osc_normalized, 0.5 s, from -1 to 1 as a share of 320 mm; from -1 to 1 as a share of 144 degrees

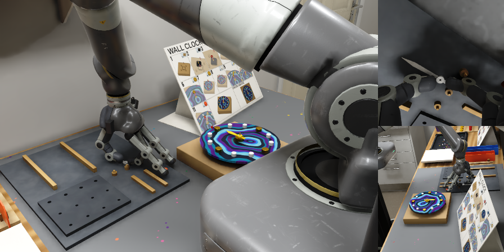R 648 15 14, 0 0 -100, -83 -56 0, 14, tips 0 -20 157, 30 123 159, 0 17 161, -30 124 157. Base. Camera -107 379 529, 71 -55 -44, -62 -79 -1

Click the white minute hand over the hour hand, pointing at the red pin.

[0.000, 0.000, 0.000, 0.000, 0.000, 0.000, 0.99, 0.000, 0.013, 0.000, 0.000, 0.000, 0.000, 0.000, -0.021, -0.002, 0.000, 0.000, 0.000, 0.000, 0.000, 0.000]
